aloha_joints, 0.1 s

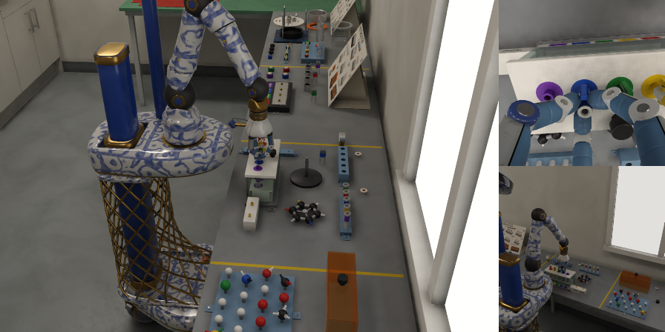R joints -7 10 -25 139 9 33 -82, 341 -80 166, 1 1 -100, 55 84 2, 7, tips 0 -9 146, 12 7 145, -9 6 145. Torso joints 583. Base. Camera 520 -1664 1173, -11 83 -55, 99 12 -1
[-0.116, 0.168, -0.430, 2.421, 0.159, 0.570, -1.431, 0.05, 0.000, -0.009, 0.146, 0.012, 0.007, 0.145, -0.009, 0.006, 0.145, 0.583, 0.000, 0.000, 0.000]

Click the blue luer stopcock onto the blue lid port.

[-0.109, 0.207, -0.419, 2.425, 0.184, 0.544, -1.452, 0.00, 0.000, 0.002, 0.140, -0.001, -0.001, 0.138, 0.004, -0.002, 0.138, 0.582, 0.000, 0.000, 0.000]
